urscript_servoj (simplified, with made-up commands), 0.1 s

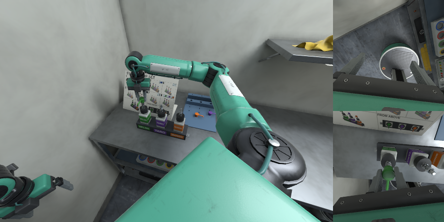R joints 87 49 -78 101 -90 99 93, 593 -264 241, 0 0 -100, -66 -75 0, 28. L joints 53 53 -60 129 72 -102 68, 436 233 119, 0 0 -100, 0 -100 0, 110. Torso joints 681. Base. Head -40 44. Camera 118 -52 636, 55 -46 -70, -64 -77 0
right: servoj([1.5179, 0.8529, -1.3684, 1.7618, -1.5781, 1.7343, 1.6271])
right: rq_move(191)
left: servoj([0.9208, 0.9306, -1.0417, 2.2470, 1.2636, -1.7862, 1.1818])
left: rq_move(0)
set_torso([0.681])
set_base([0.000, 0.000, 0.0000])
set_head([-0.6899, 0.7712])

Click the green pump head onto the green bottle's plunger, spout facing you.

right: servoj([1.5087, 0.8531, -1.3735, 1.7580, -1.5853, 1.7256, 1.6223])
right: rq_move(213)
left: servoj([0.9217, 0.9287, -1.0421, 2.2437, 1.2641, -1.7871, 1.1805])
set_base([0.000, 0.000, 0.0001])
